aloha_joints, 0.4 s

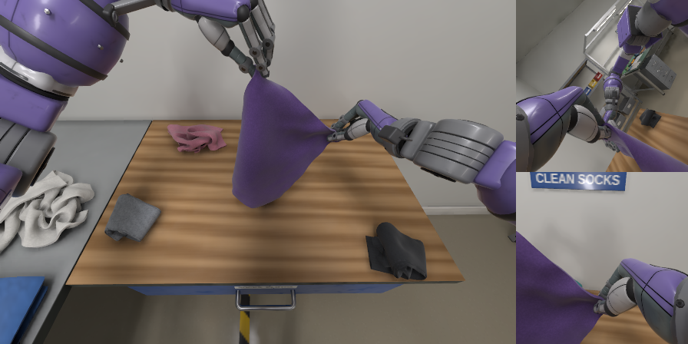R joints 76 71 -60 128 23 -43 96, 534 -171 1001, 38 50 -77, 92 -19 33, 0, tips 15 36 126, 17 53 126, 4 50 126, -12 47 122. L joints 100 28 -43 86 120 -83 -62, 488 -1 1162, 7 -50 -86, 44 79 -42, 0, tips 18 -40 125, 16 -54 126, 4 -45 124, -13 -47 122. Torso joints 424. Base. Head 0 50. Camera 166 0 1301, 64 0 -77, 0 -100 0
[1.748, 0.488, -0.745, 1.499, 2.087, -1.453, -1.078, 0.00, 0.018, -0.040, 0.125, 0.016, -0.054, 0.126, 0.004, -0.045, 0.124, -0.013, -0.047, 0.122, 1.326, 1.234, -1.054, 2.240, 0.402, -0.748, 1.671, 0.00, 0.015, 0.036, 0.126, 0.017, 0.053, 0.126, 0.004, 0.050, 0.126, -0.012, 0.047, 0.122, 0.424, 0.000, 0.000, 0.000, -0.001, 0.871]

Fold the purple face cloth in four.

[1.649, 0.547, -0.708, 1.645, 2.080, -1.416, -1.148, 0.00, 0.018, -0.065, 0.114, 0.019, -0.036, 0.119, 0.005, -0.041, 0.122, -0.013, -0.047, 0.122, 1.529, 1.327, -1.115, 2.193, 0.831, -0.658, 1.162, 0.00, 0.018, 0.064, 0.115, 0.020, 0.035, 0.119, 0.005, 0.043, 0.123, -0.013, 0.047, 0.122, 0.424, 0.000, 0.000, 0.000, -0.002, 0.868]
